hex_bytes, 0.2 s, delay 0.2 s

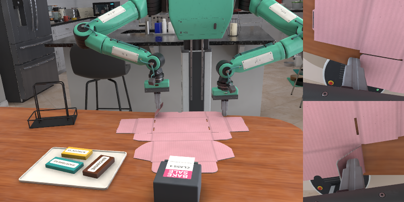R 9 486 1301, 2 100 0, -100 2 5, 0. L 314 530 1285, 2 100 0, -100 2 6, 0. Base. Camera 542, -2 33 94, 100 5 0

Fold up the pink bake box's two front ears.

8057DC8C6850814800FFF7FB8227FD800800800FFF800800800
